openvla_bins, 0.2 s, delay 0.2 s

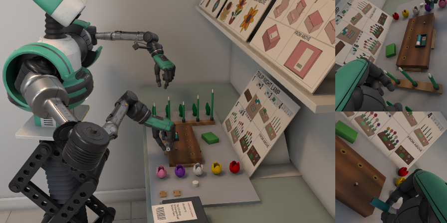R 1 123 1266, 19 93 32, 98 -21 2, 3, tips 15 33 124, 16 57 126, 6 45 63, -10 42 56, -22 41 51. L -23 -118 1601, -4 94 34, -68 -28 68, 12, tips 15 -28 124, 15 -66 125, 6 -44 74, -10 -40 66, -22 -39 60. Base. Camera 723, -2 -91 -40

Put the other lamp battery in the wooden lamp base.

131 113 162 124 130 121 0 128 128 128 128 128 128 128 128 128 128 128 128 128 128 128 128 128 128 128 128 128 33 128 128 128 128 128 128 128 128 128 128 128 128 128 128 128 128 128 128
